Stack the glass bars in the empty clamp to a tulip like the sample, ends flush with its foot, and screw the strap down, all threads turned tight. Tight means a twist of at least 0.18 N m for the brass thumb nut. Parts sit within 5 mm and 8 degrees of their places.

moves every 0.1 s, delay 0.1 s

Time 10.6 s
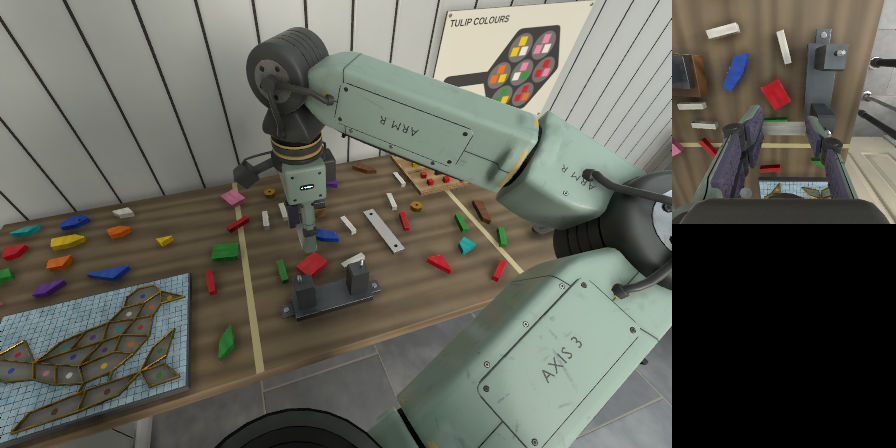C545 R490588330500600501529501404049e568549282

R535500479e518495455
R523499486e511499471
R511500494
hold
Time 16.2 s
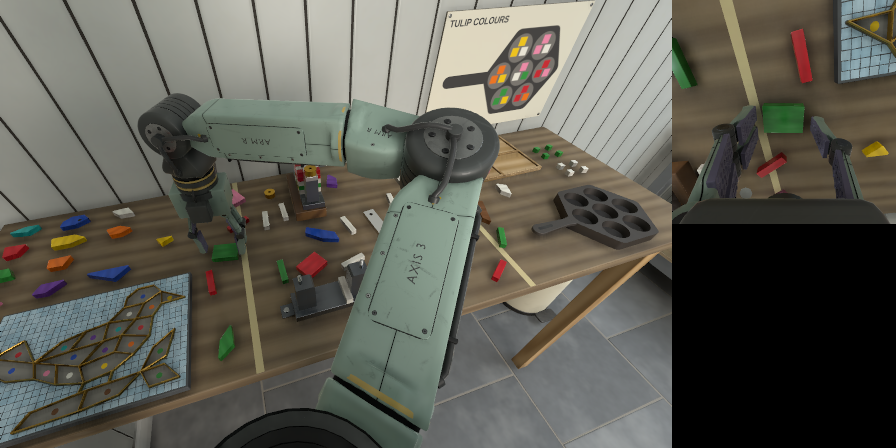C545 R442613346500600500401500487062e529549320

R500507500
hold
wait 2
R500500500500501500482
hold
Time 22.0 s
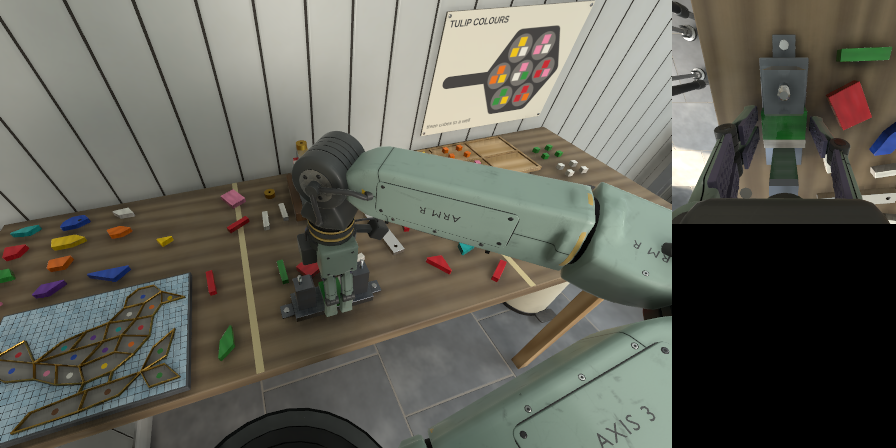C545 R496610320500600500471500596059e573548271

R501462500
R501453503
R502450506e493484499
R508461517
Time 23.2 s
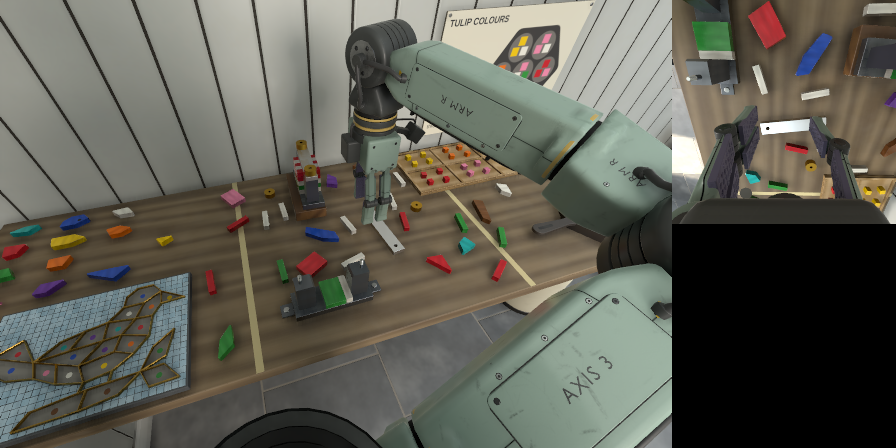C545 R514592357500600499469501595059e566546285

R524513549
R524513549
R523513549
R523513549501499499500
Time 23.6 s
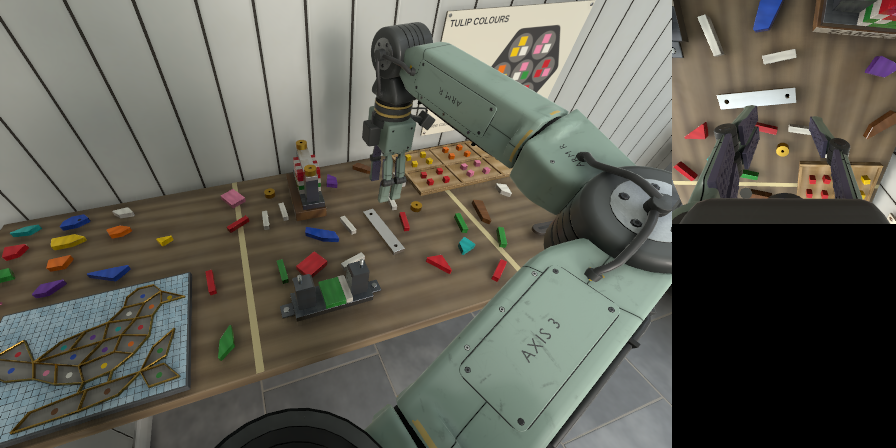C545 R524597377499600499469501595059e560550296

R523513549
R523513548
R523513548
R519512541
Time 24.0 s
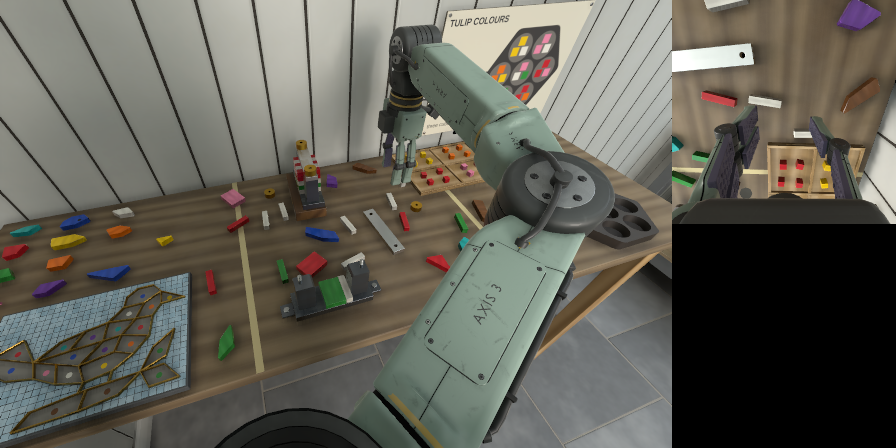C545 R534601397499600499468501595059e548555310

R513509529
R508505517
hold
hold
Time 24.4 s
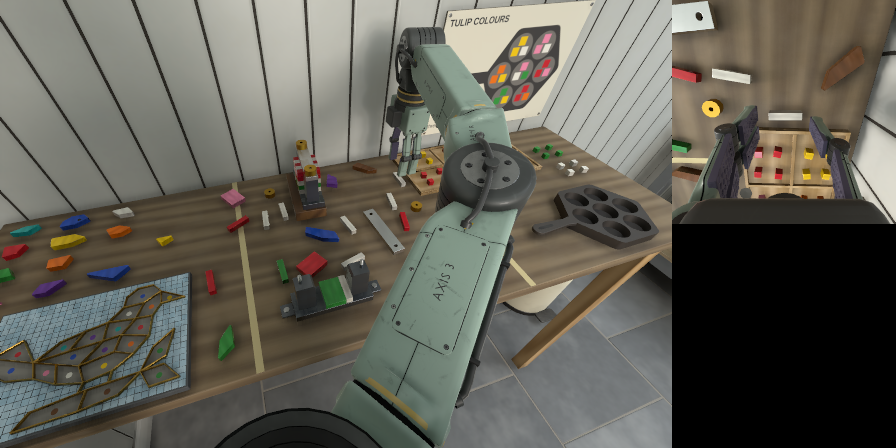C545 R538604405499600500468500595059e540557316

hold
hold
R500505501
R500512502
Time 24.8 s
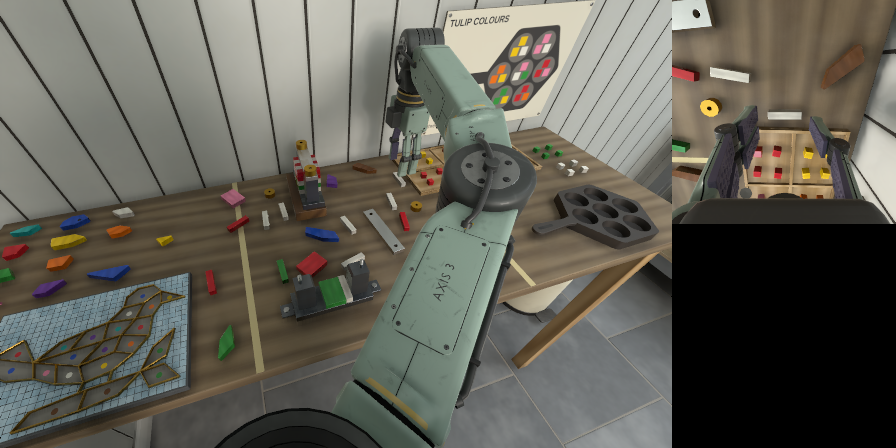C545 R538604405500600500468500595059e541557316

R500520501
R500525500
R500521500
R500514500
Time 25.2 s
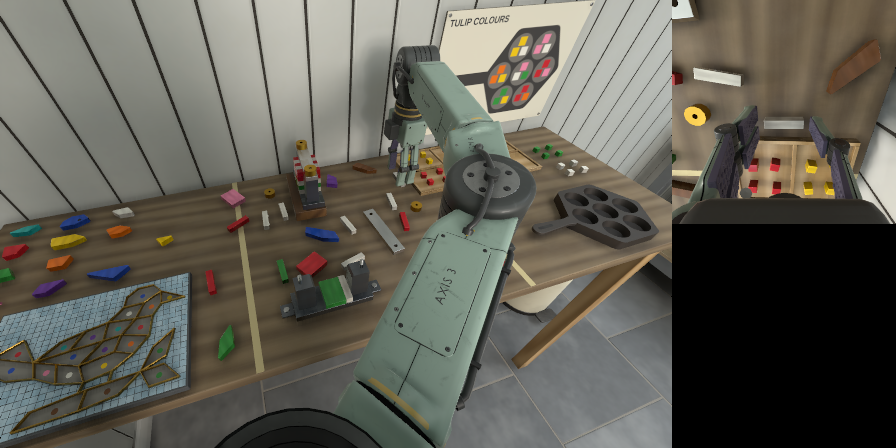C545 R538613405500600500468500595059e542561316

R500506500
hold
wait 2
R500500500500499500485
R500501500
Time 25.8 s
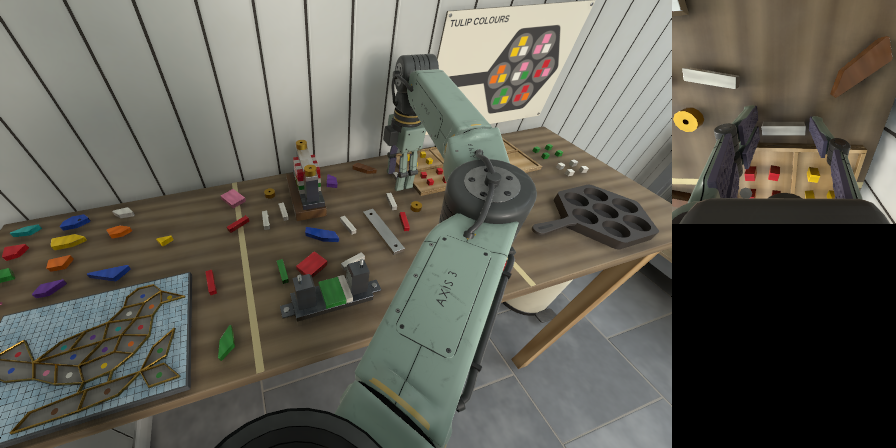C545 R538615406500600500468500595059e543562316

R500501500500500500500
hold
hold
hold
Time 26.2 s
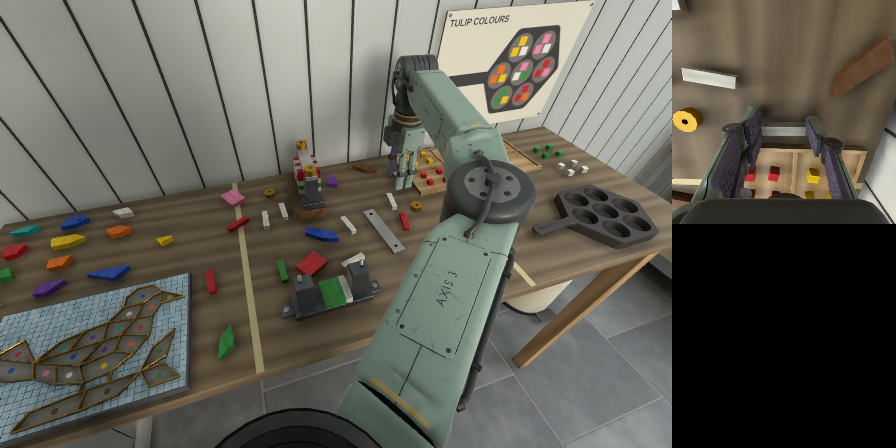C545 R538615406500600500467500595049e543562316

R500500500500500500493
R500500500500500500504
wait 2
R500495500
R500487500
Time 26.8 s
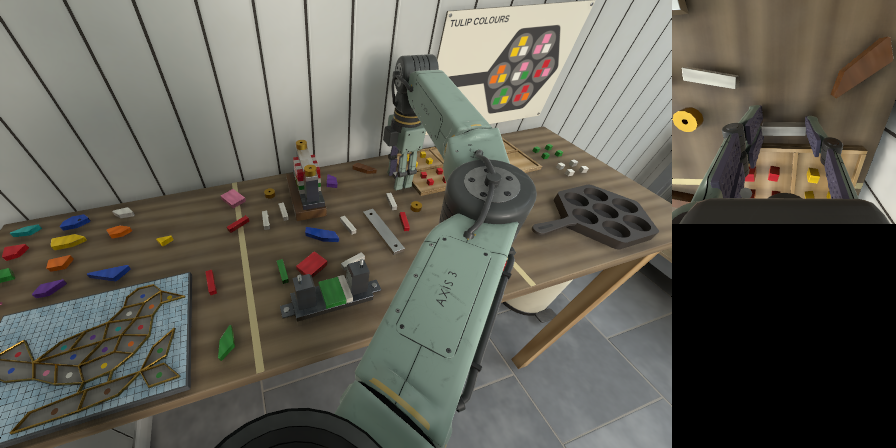C545 R538615406500600500467500595049e543562316

R497476496
R493466488
R487466476
R481476463
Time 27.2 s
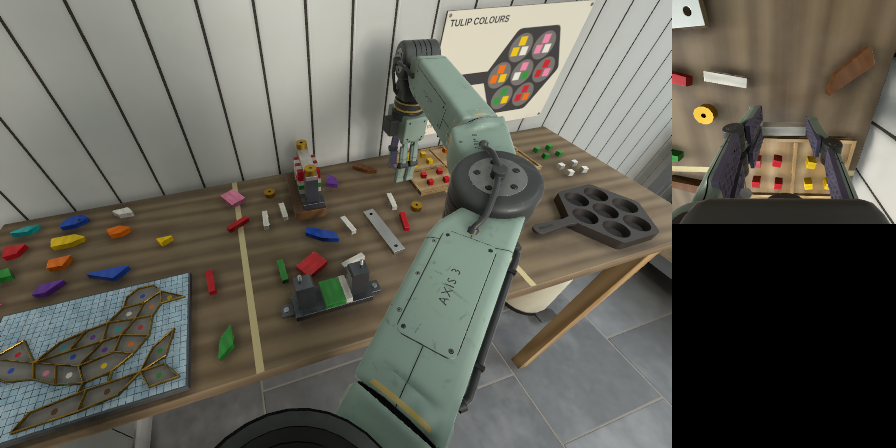C545 R536606404500600500467500595049e544558314

R476486455e532491469
R474490452499501501500
R474490452
R473490451
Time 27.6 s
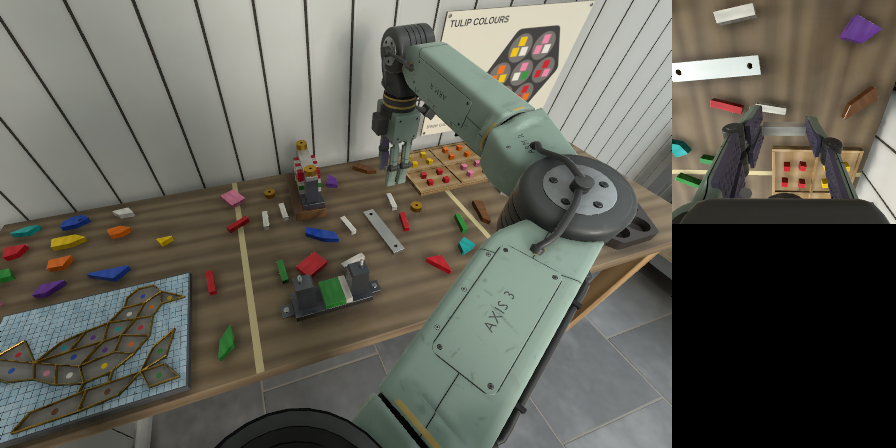C545 R526598384500600501468499595049e558551298

R473490451
R473490451499501501500
R473490451
R474490452
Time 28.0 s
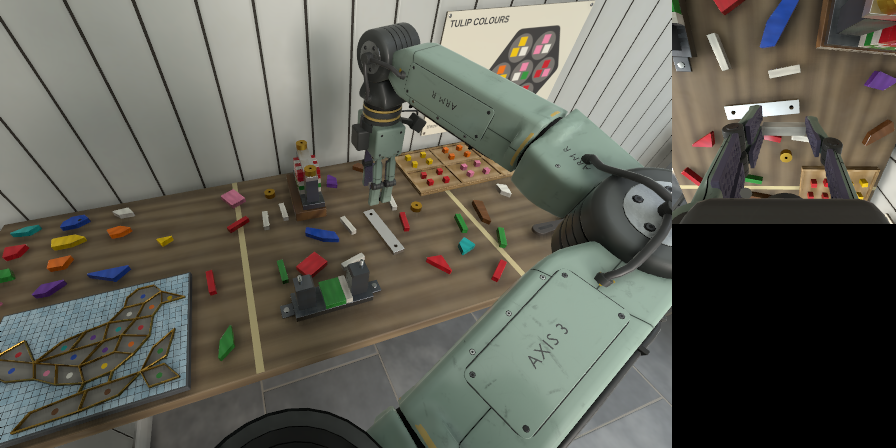C545 R514594364500600501469499595049e564547287

R474491451
R473490451499501500500e506492483
R473491452
R473494451
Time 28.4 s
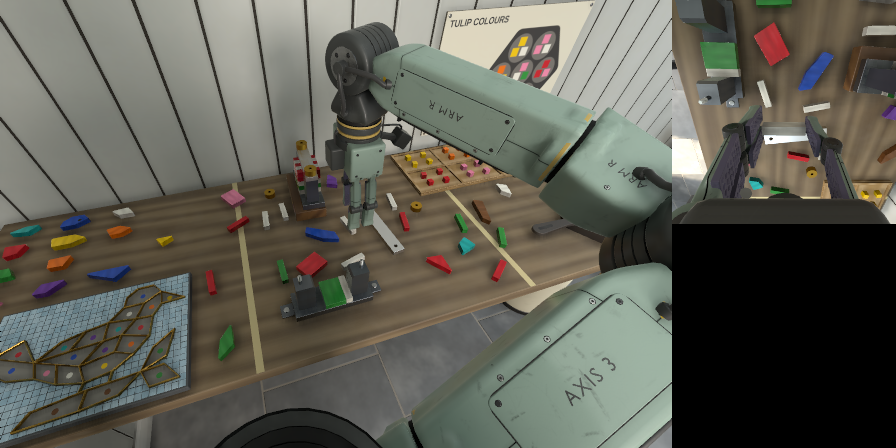C545 R503590343501600502470499595049e567543280

R473496451
R473498453498501501500
R477499460e502499496
R484500471e503510505
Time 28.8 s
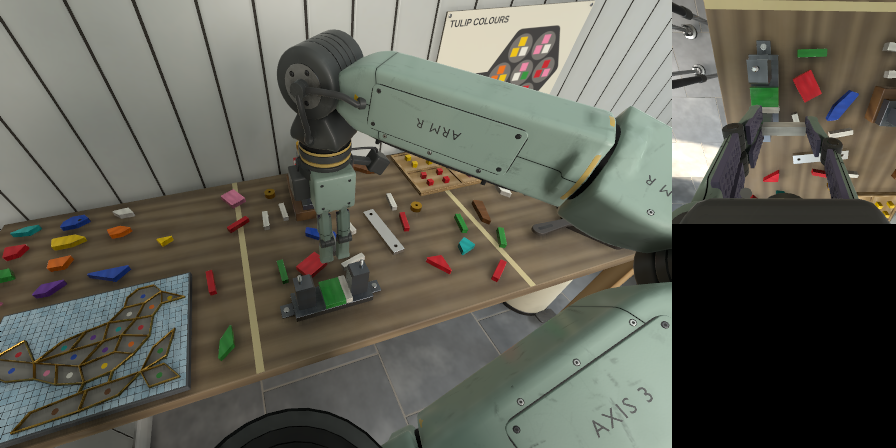C545 R492588324501600501470500596049e567539275

R491500484e503514508
R496500494e501508506
hold
R499500500
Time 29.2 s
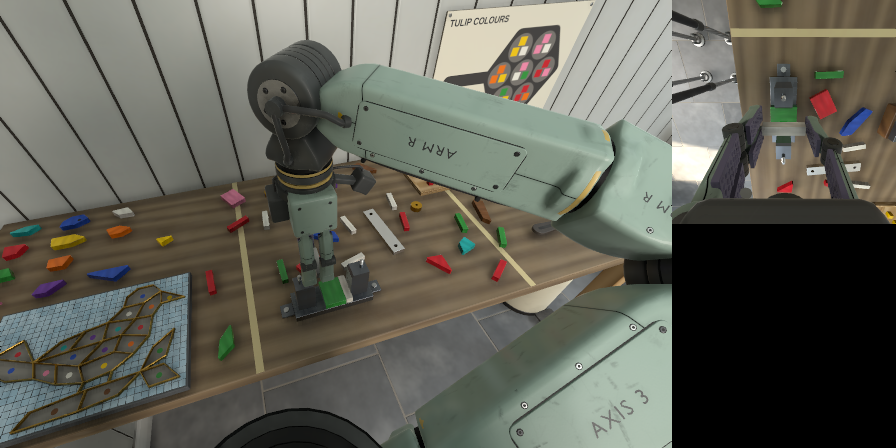C545 R489588317500600500471500596049e568543277

hold
R500504500
R500511499
R500523499
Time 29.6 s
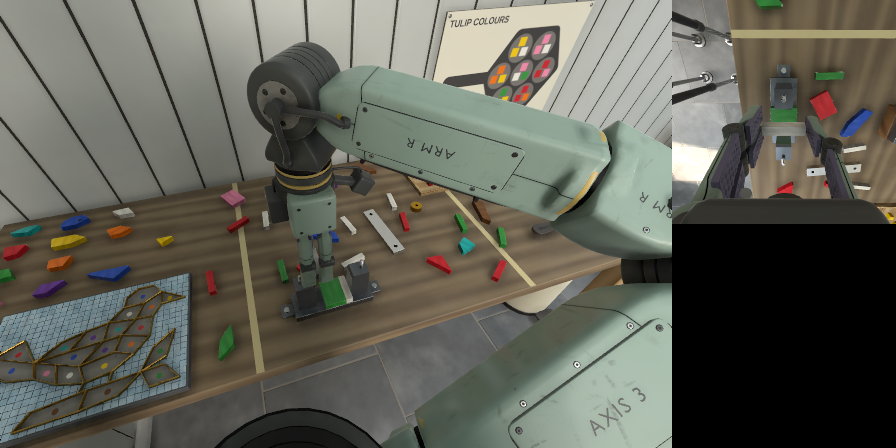C545 R489589317500600500471500596049e568543277

R500536499501500500500
R500540500
R500537500e504517504
R500527500
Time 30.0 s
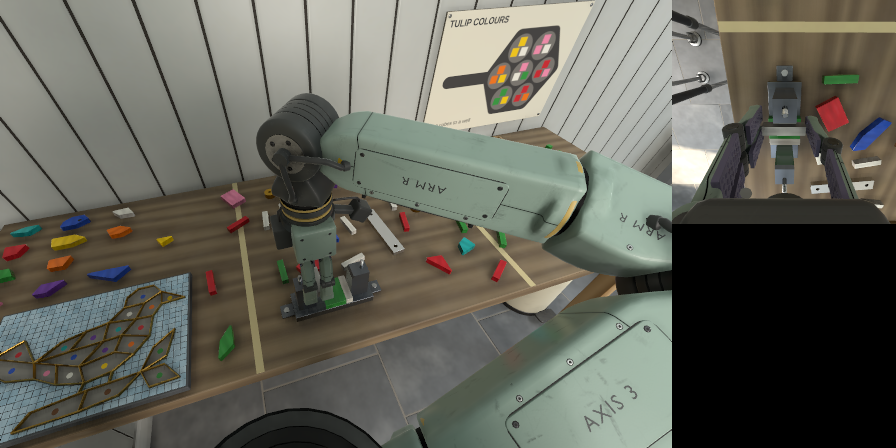C545 R489604317500600500471500596049e570549278

R500519499
R500512500
R500507501
hold
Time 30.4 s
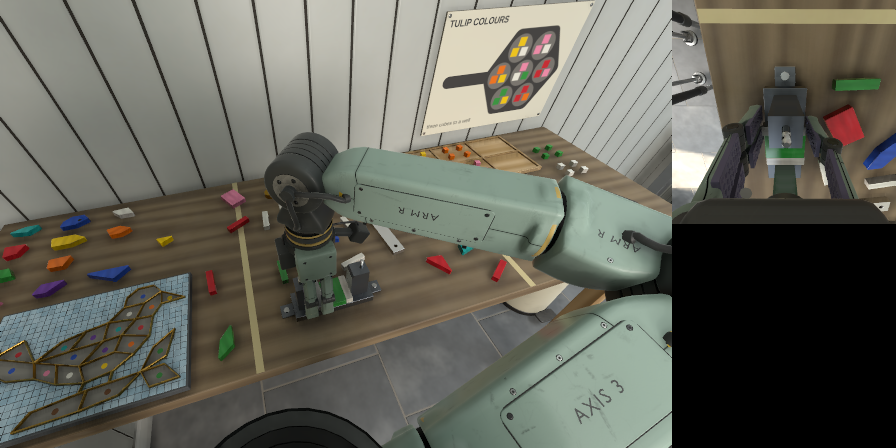C545 R489611317500600500471500596049e571552279

R500501501
hold
hold
R500500500500500500510
hold
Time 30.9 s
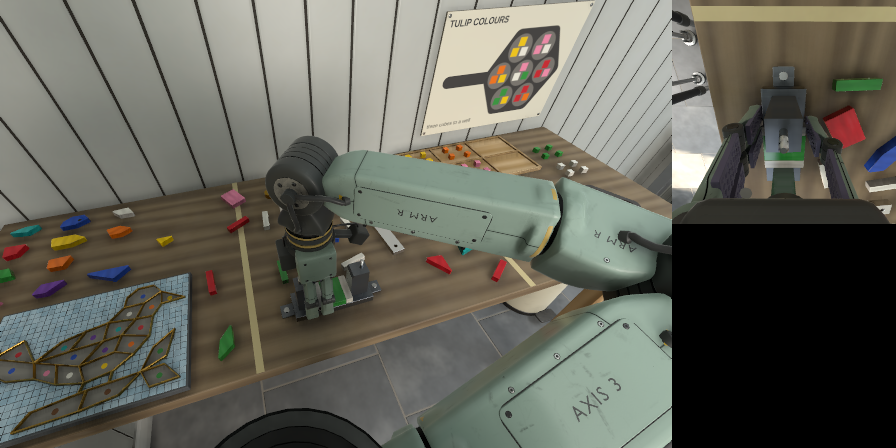C545 R489612317500600500471500596049e571552279

hold
hold
R500498500
R500492500
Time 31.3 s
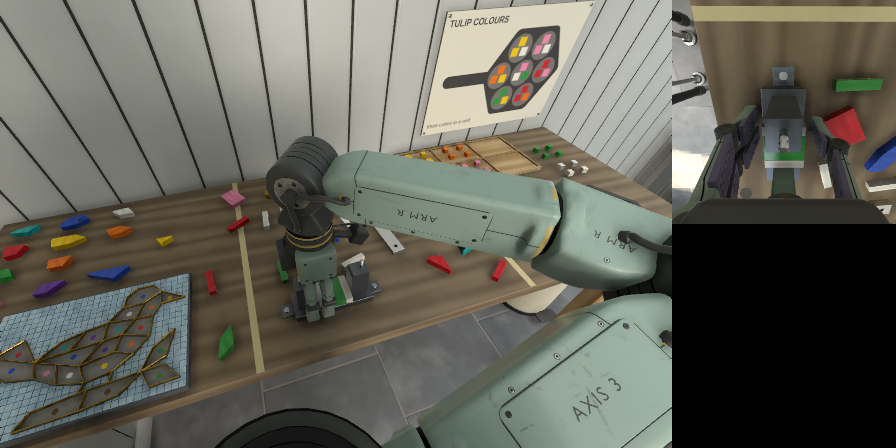C545 R489612317500600500471500596059e571552279

R500483500
R500469500
R501457500500500500503
R503450501500500500503e496484495
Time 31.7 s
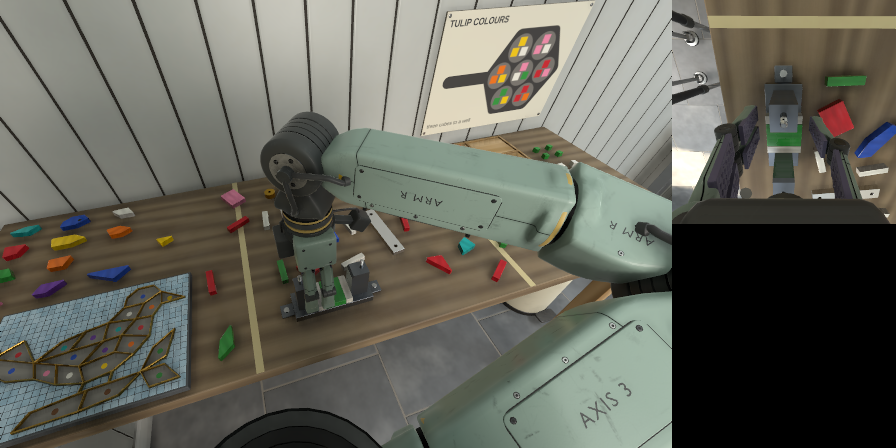C545 R489602317500600501471499596059e570549278

R509453504499502500503
R525470510499504500500
R542489516500506500500
R551502520500508500500
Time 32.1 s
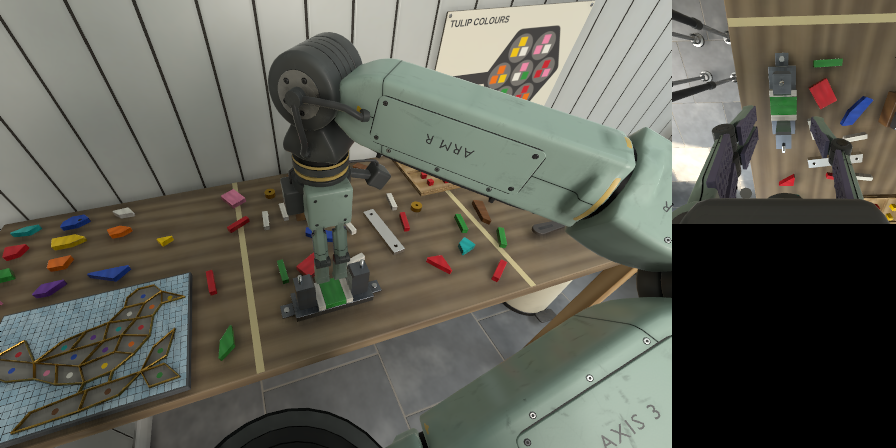C545 R499586321500600500476500597062e572545271

R550506520500508500500
R550508519500508499500e509506476
R550508519500508499500e505497476
R551509520500508499500
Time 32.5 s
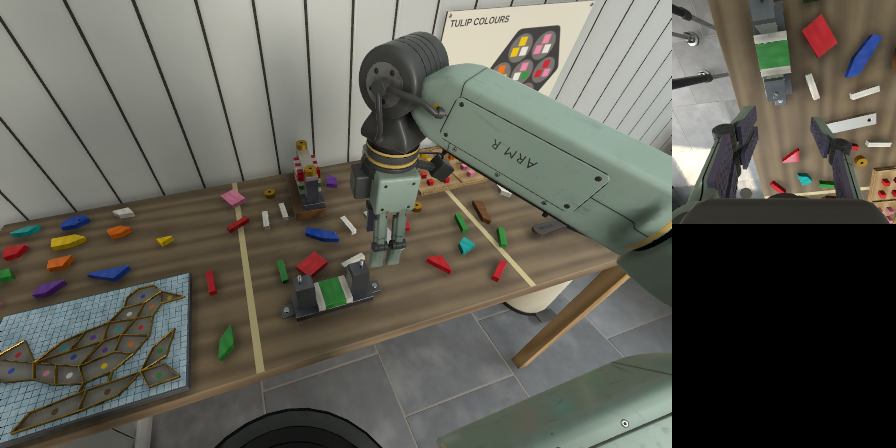C545 R520589329499600500487500599062e576548261

R550510520500508499500
R550512520501508499500
R551512519501508499500
R549511519500508500500
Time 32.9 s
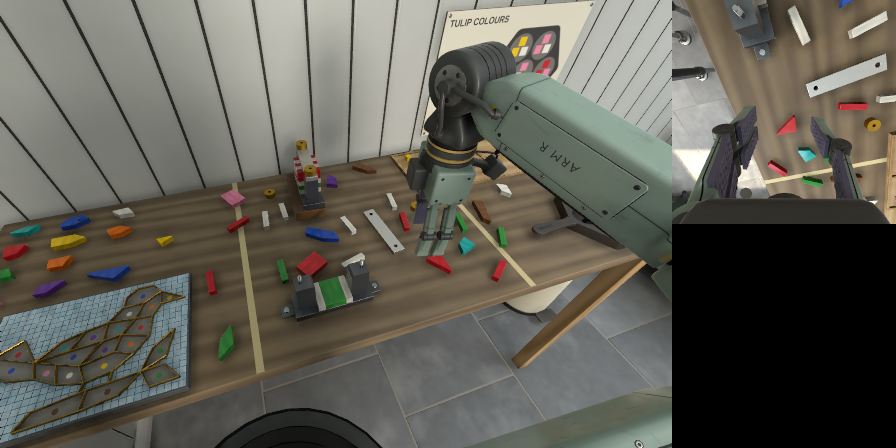C545 R541594337500600500498500600062e578551257

R549511519500508500500
R550512520500508499500
R550512520501508499500
R550512520501508499500
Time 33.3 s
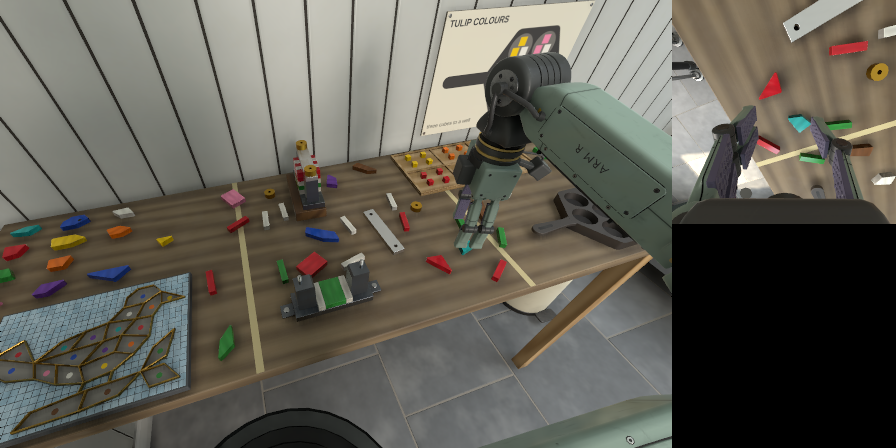C545 R561598345499600500510501600062e578554258

R550512520501508499500
R547511519500507499500e499510515
R544511518500507499500
R534509514501505499500
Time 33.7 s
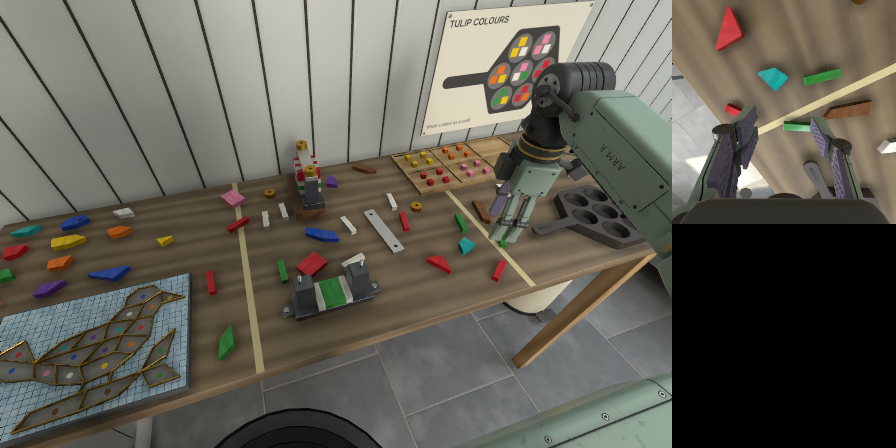C545 R579602352499600499519501598062e578557262

R523506509501504499500
R511502505
hold
hold
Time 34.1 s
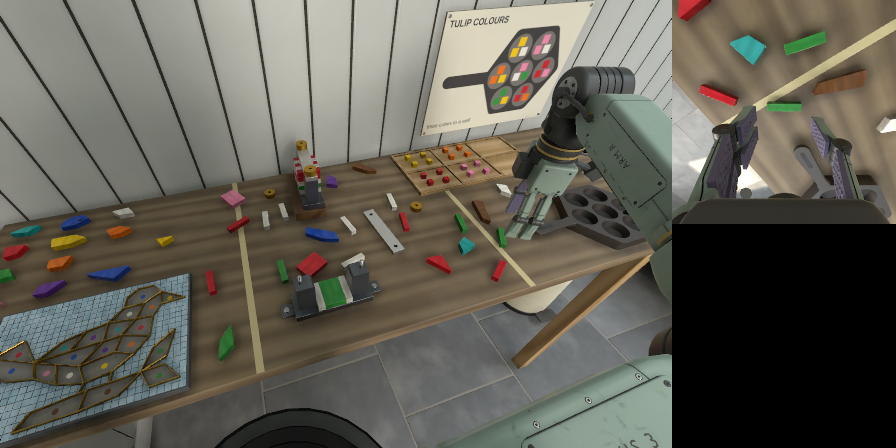C545 R588604355499600500524500597062e577559266

R500501500500500499500
hold
R499505500
R499511500
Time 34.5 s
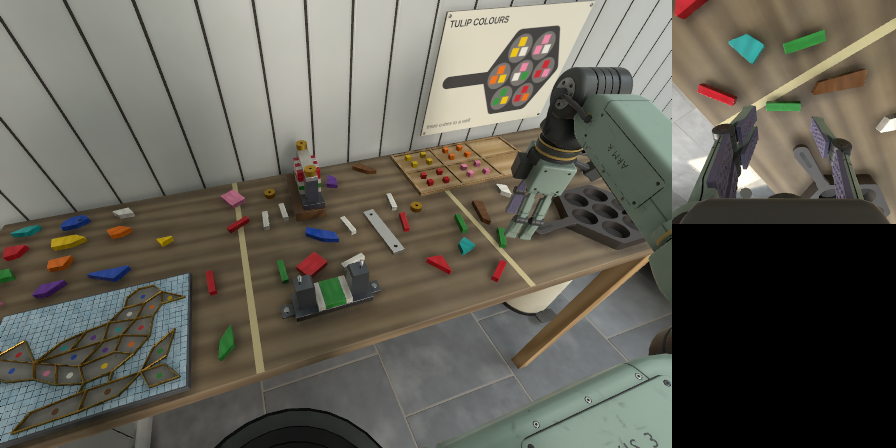C545 R587605355500600500524500597062e577559266

R499520500
R500525500
R500522500
R500514500
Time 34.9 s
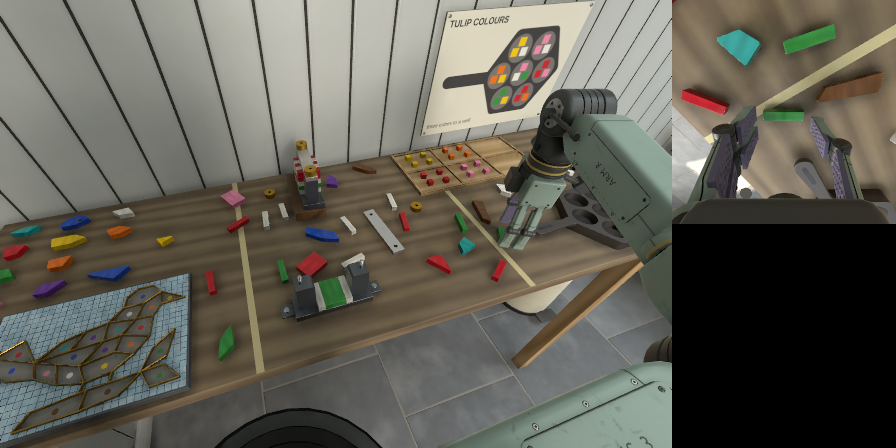C545 R587614355500600500524500597062e578563266

R500507500
R500502500
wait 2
R500500500500500500482
hold
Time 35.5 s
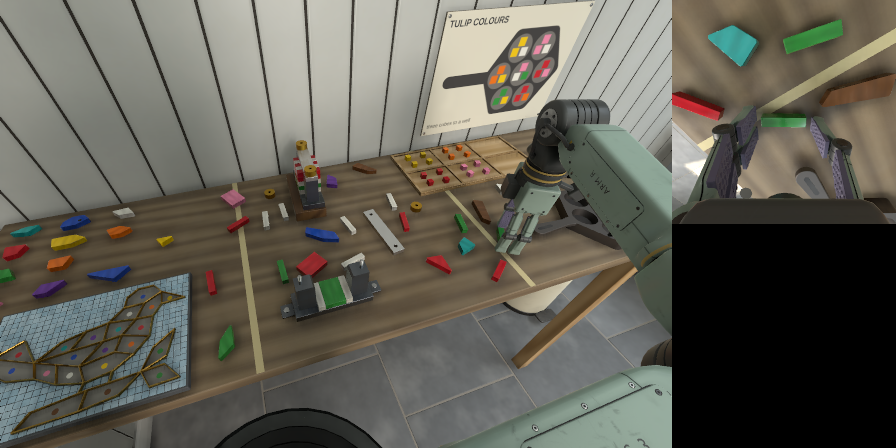C545 R587615355500600500524500597062e579564265

hold
hold
hold
hold
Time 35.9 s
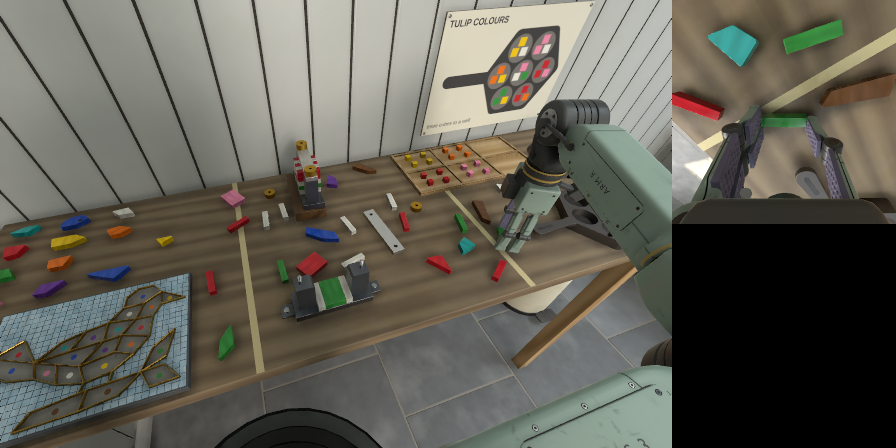C545 R587615355500600500524500597049e579564265

hold
R500500500500500500493
R500500500500500500504
hold
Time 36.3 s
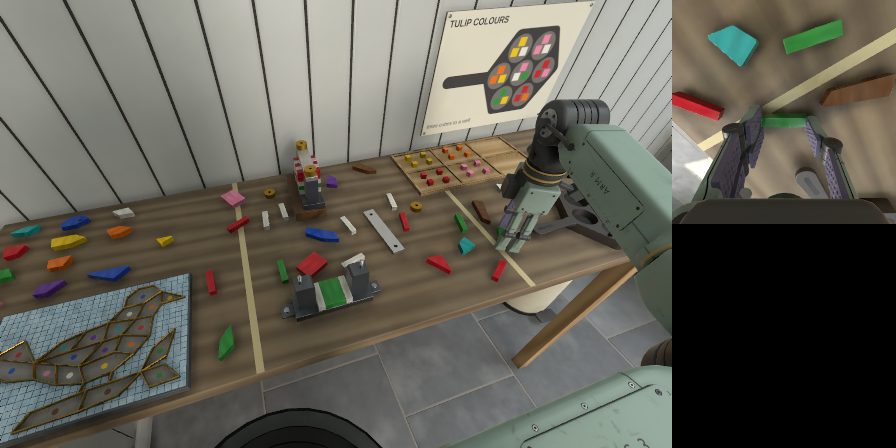C545 R587615355500600500524500597049e579564265

R500495500
R500487500
R495476498500499500500
R486466495500498500500
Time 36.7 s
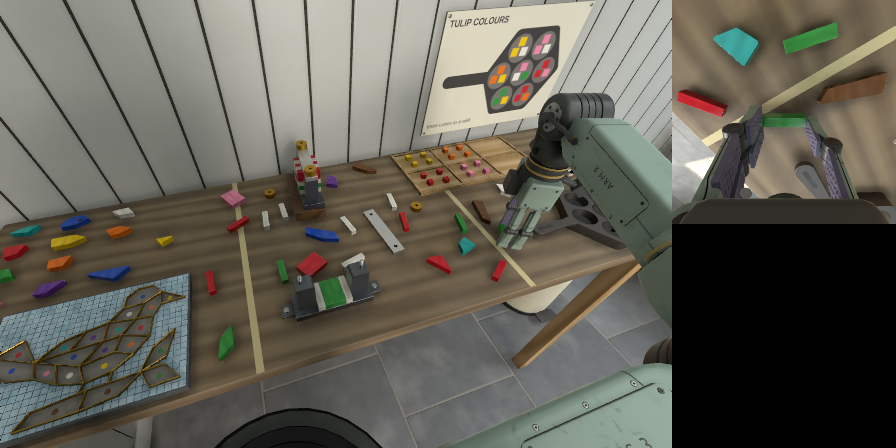C545 R587610355500600500524500597049e578562265

R473465489500496500500
R460476484500493500500
R451486481499492500500
R448490480499491501500
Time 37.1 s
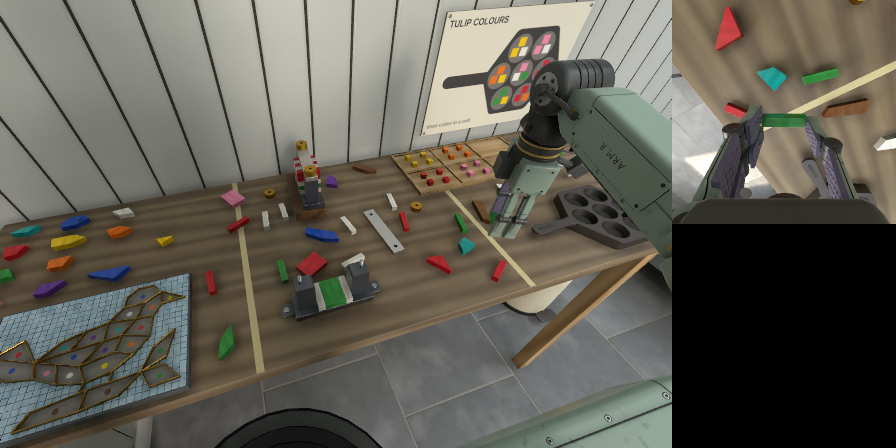C545 R571599349501600501515499599049e578555260

R449490480499492502500
R448489479500491501500e500495492
R447489479500491501500e499495496
R447489480499491501500e498494501
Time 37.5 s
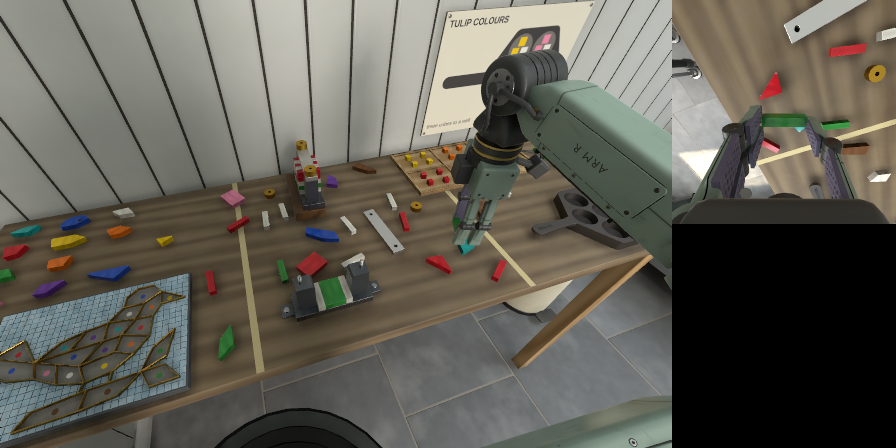C545 R550595340501600501503499600049e578552256

R448490480499492501500e497492503
R448490480499492501500e497492505
R446490479500491501500
R446490480500491501500
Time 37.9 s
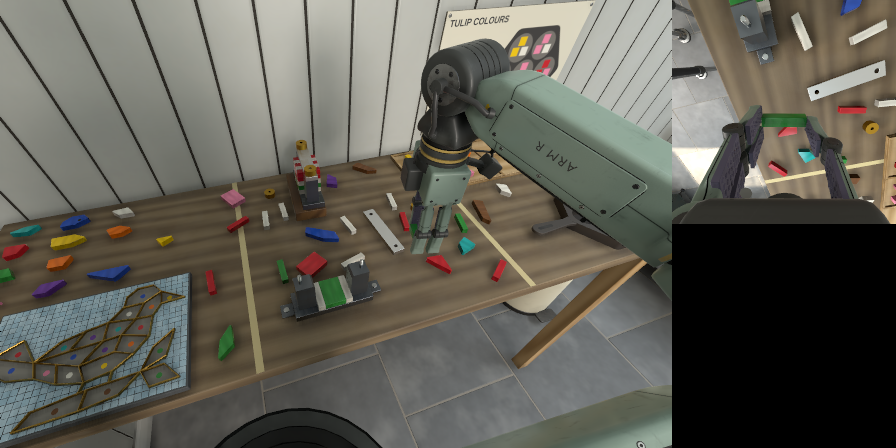C545 R531591333501600500493500600049e577550257

R446493480499491501500
R447496480499492501500
R448498480500492501500
R448499480500491501500e488490524
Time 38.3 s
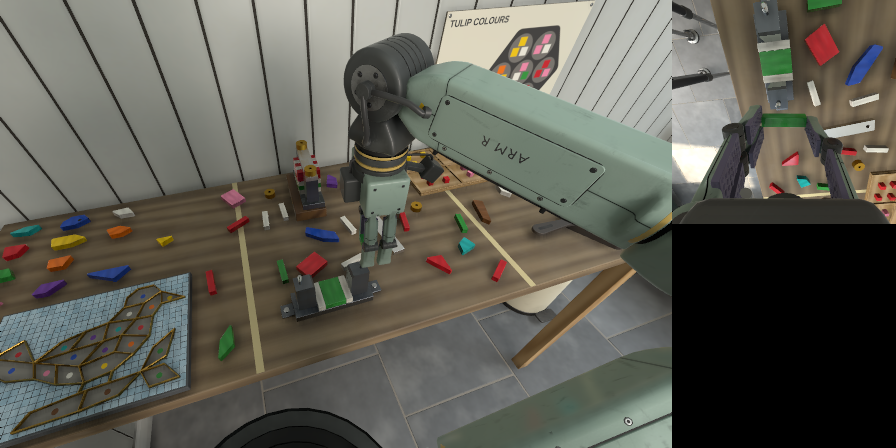C545 R506588324501600500479500598049e573543265

R454500483499492501500e489492524
R468501488499495501500e491494518
R481500493500497501500
R492500497
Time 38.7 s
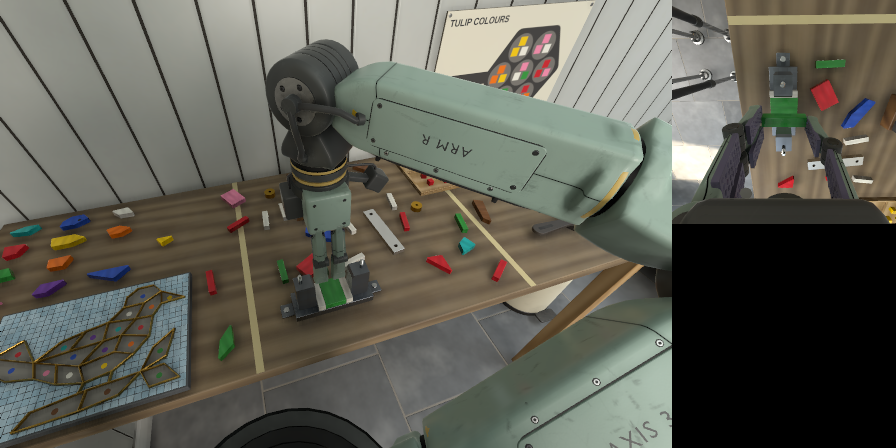C545 R492588318501600500471500596049e569540272

hold
hold
hold
R501505500
R501512500
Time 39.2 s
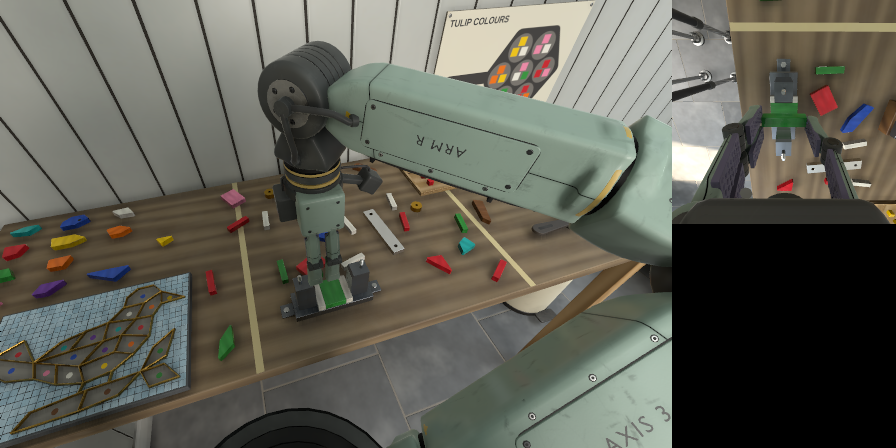C545 R491588318500600500471500596049e569540273

R501523501
R501531501
R500533500
R500531499
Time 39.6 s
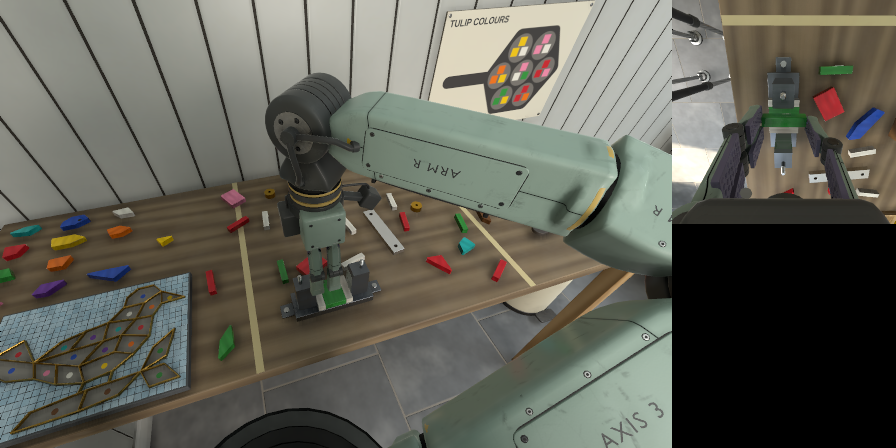C545 R492599318500600500471500596049e570543274

R500524500
R500516500
R499509500
R498505499
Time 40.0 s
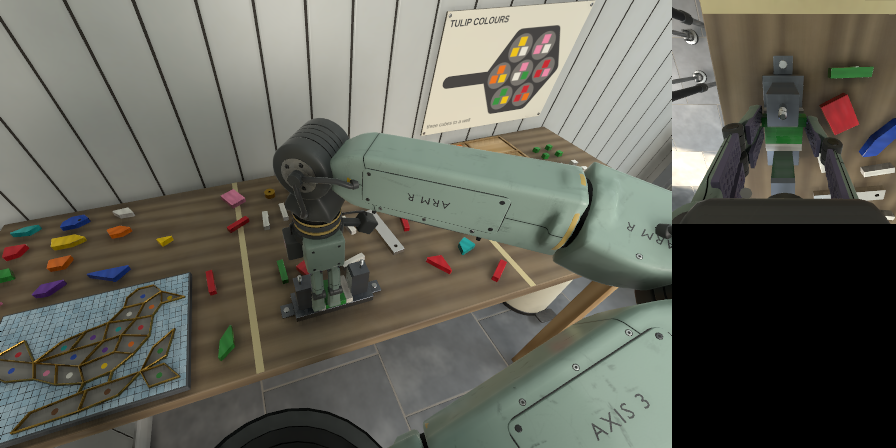C545 R492608318500600500471500596049e571546274

hold
hold
R499501500500500500510
hold
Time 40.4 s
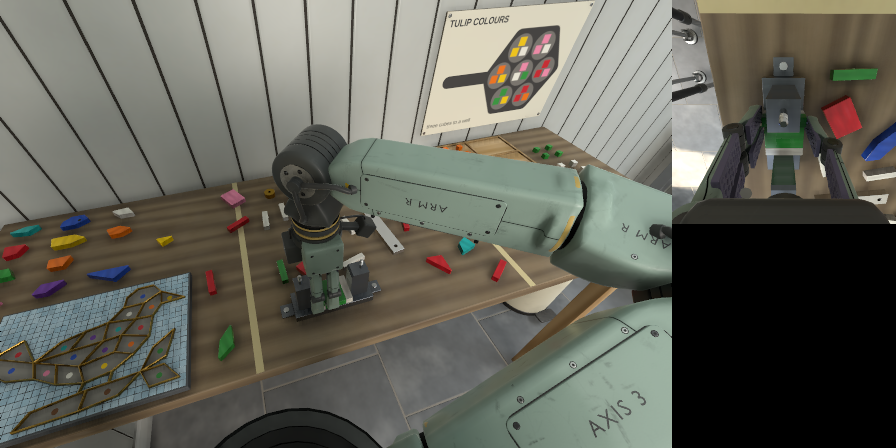C545 R491609318500600500471500596049e570546275

hold
hold
R501498500
R500492500e501501500
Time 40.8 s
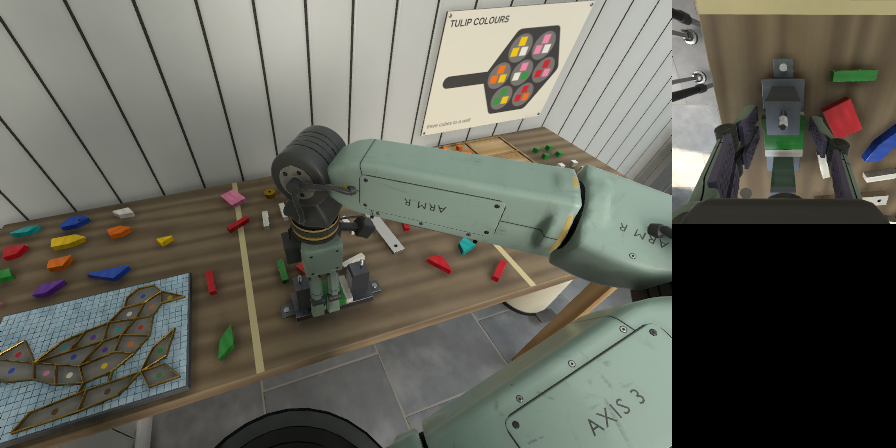C545 R491609318500600500471500596059e570546275

R500483500
R500470500
R501458500500499500503
R502454502500494500503
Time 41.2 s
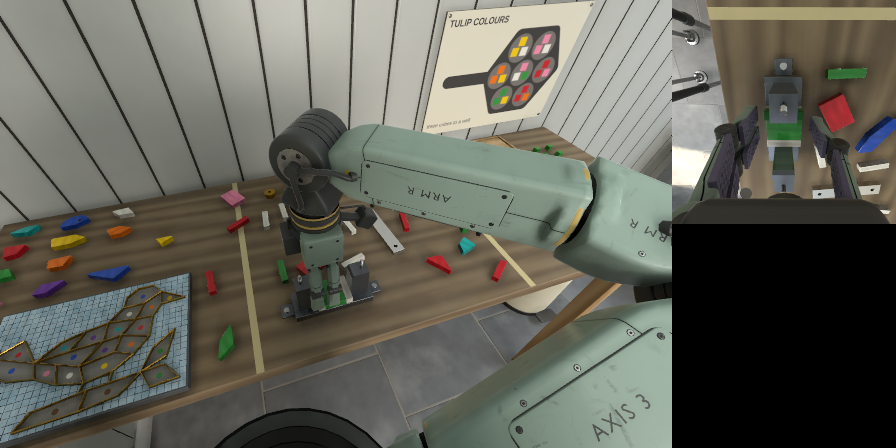C545 R491600318500600500471500596059e570542273

R503459505499488500503
R506475508499479500500
R509492511500471500500e503520513
R510501513500467500500e504526515
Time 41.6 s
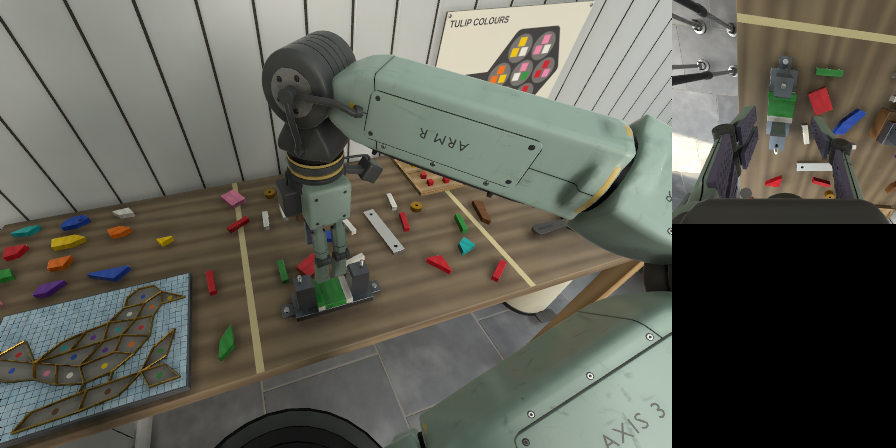C545 R493586320500600500455500589062e569541274

R510503513500467500500e502515508
R510502513500467499500e501506503
R510502512501467499500e501500498
R510503512500467500500e501500498
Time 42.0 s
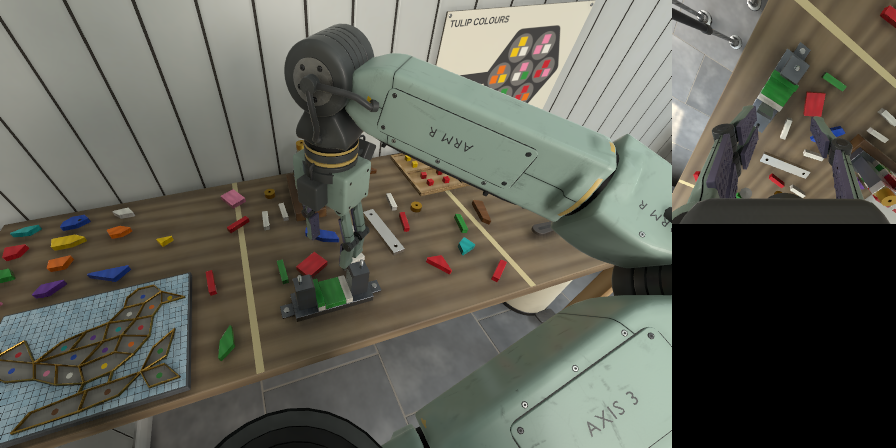C545 R497587326500600500416500554062e570549278

R510503513500466500500e501497496
R510503513500467500500e500498498
R510502512501467500500e501505501
R510502512501466500500e501501499
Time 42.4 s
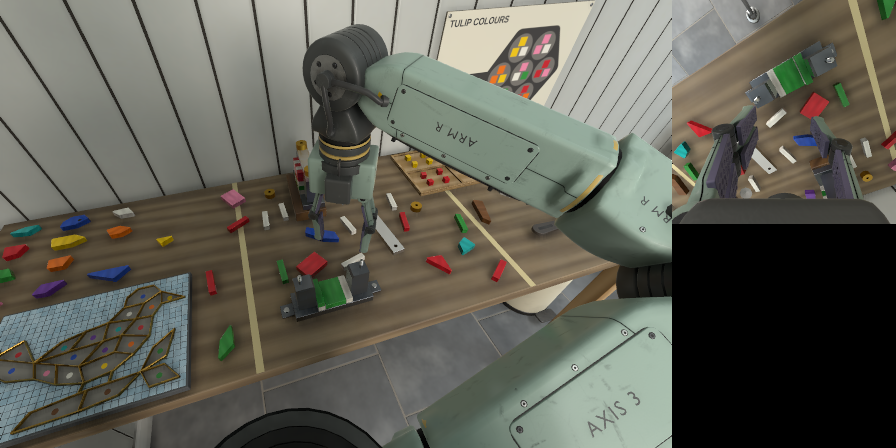C545 R501588331500600499401500514062e570548277

R509502513501467500500e500502501
R509502512500468500500e499498500
R509502511500470500500e499498500
R507502509501477499500
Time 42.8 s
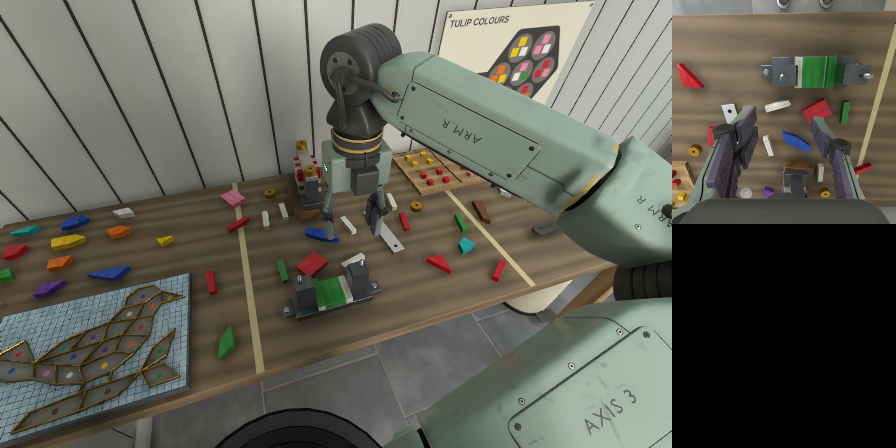C545 R505588336499600500406499467062e571549277

R504501506501486500500
R502501502500493500500
hold
R500500500
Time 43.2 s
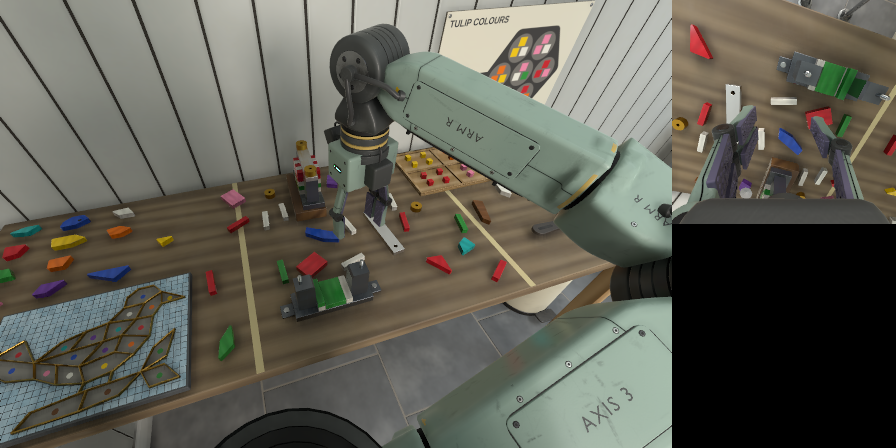C545 R507589338500600500416500445062e571550278

hold
R500501500
R500507499
R500515499
R500529500
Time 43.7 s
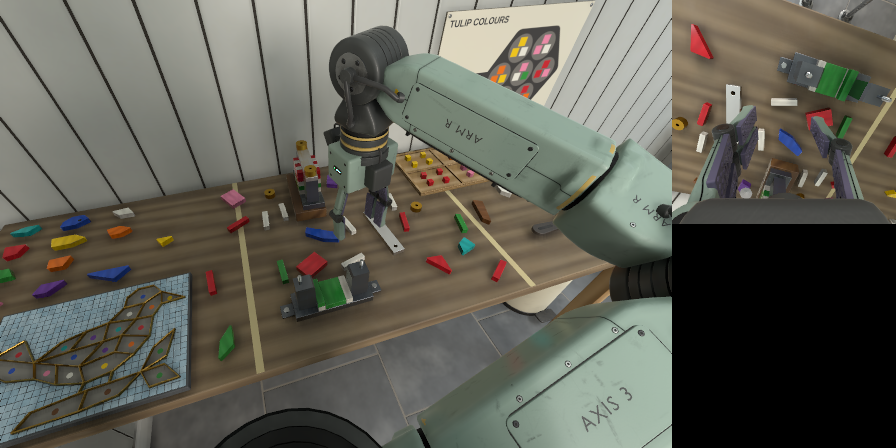C545 R507591338500600500416500445062e571551278

R500541500
R500546500
R500542500
R500532500
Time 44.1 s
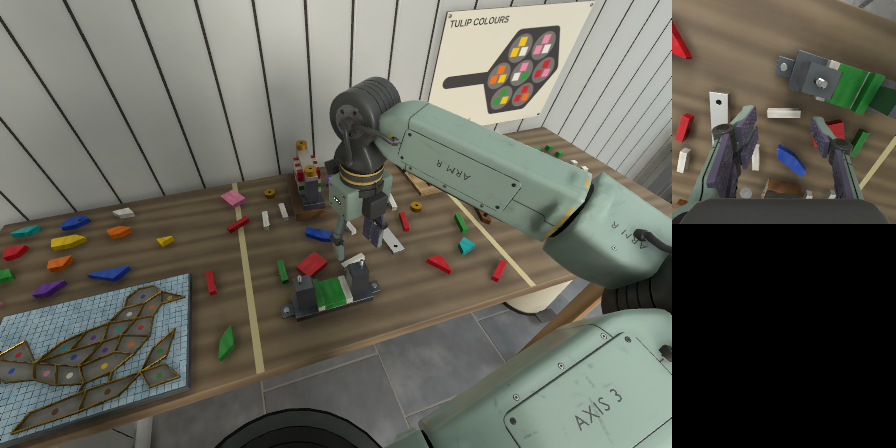C545 R507606338500600500416500445062e573558278

R499521499
R500508499
R500502500
hold
